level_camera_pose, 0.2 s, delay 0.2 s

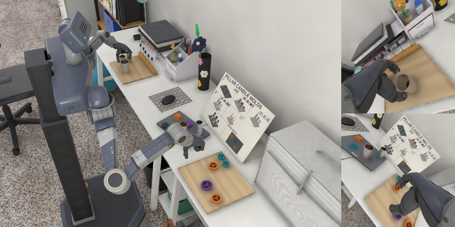R 84 1161 1090, 0 100 0, 70 0 72, 57, tips 15 10 125, 23 82 125, 7 82 125, -10 40 66, -21 39 59. L -329 1215 2000, 0 100 0, -84 0 -54, 63, tips 15 -8 125, 23 -86 126, 7 -86 125, -10 -40 66, -22 -39 60. Base. Camera 1323, -1 65 76, 100 1 0
R521790523500600500570500572057t500500500i500500500m500500500r500500500l500500500 L418804750500600500416500446063t500500500i500500500m500500500r500500500l500500500 B500500500

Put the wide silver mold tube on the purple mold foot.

R521790523500600501570499572057l500501500 L418810750500600500416500446063
